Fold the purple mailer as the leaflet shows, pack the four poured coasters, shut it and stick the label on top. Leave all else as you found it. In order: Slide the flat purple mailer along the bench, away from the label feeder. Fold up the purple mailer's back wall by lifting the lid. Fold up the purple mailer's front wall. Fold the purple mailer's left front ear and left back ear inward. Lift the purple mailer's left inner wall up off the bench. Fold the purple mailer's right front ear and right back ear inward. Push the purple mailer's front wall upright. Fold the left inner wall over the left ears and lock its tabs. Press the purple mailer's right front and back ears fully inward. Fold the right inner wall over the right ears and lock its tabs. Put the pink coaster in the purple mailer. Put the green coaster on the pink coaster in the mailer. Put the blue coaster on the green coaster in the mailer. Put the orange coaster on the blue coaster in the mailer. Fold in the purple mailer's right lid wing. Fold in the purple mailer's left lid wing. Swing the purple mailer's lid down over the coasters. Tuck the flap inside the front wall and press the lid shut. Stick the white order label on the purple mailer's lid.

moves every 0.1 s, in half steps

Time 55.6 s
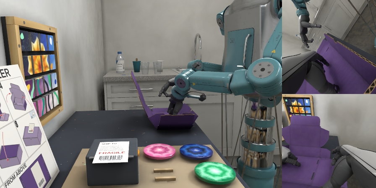C510 R539558546486579440403500522096t516471614i519623614m504584615e639528590 L530574500471596500502501400044t512493624i515410625m507456572e592521426

Rt499490491i503511490m500558501
Rt500496495m501527494
Rt501498497m500511495
hold
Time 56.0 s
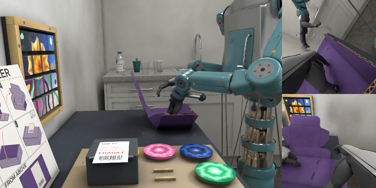C510 R539558546486579440403500522096t515464607i521630607m504628609e639528590 L530574500471596500502501400044t512493624i515410625m507456572e592521426

R495520498494500501500t500499499
R490552498484500503500
R479566499480498505500
R460558499482498504500
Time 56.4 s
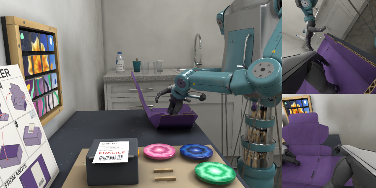C510 R537567546485572432402500521096t515463606i521630606m504630608e638528593 L530574500471596500502501400044t512493624i515410625m507456572e592521426

R441538497486496502500
R431522495492496502500
R431516490498492501500
R438518481499486503500t494502501
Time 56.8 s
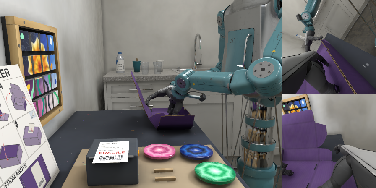C510 R523570545489567427401502516096t521463605i521630606m504630608e623530599 L530574500471596500502501400045t512493624i514411625m507456572e592521426

R457518474499478503500t492502501
R480516472502472504500t491502501
R494504478500474504500t495502501
hold
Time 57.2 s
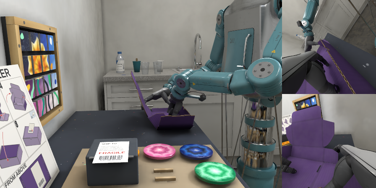C510 R520572540502567426400500498096t512464606i521630606m504630608e609527605 L530574500471596500502501400045t512493624i514410625m507456572e592521426

Rt499501501
Rt500500501
Rt501500501
Rt502500500
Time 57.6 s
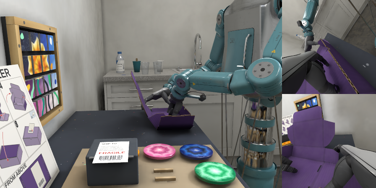C510 R520572540501567425400500498096t512464607i521630606m504630608e608527605 L530574500471596500502501400045t512493624i514410625m507456572e592521426

Rt503500500i500497502m500498502
R506500499i500492507m500492507
R516500501i500488510m500488510
R521500501i500494505m500488509
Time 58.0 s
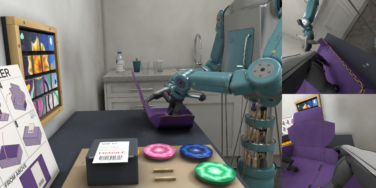C510 R522571540501567425400499498096t514464606i522624613m504621616e610527606 L530574500471596500502501400045t512493624i514410625m507456572e592521426

R524502500i500503496m500488508
R524502500m500488507
R522502501i500505496m500488506
R513500500m500492502
